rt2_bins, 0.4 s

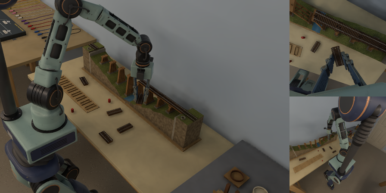R 455 -99 169, 0 -1 -100, 63 -78 1, 30. Base. Camera -370 -1013 1112, 54 58 -61, 76 -65 6

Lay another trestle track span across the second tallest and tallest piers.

0 149 195 150 127 127 228 255 128 128 128
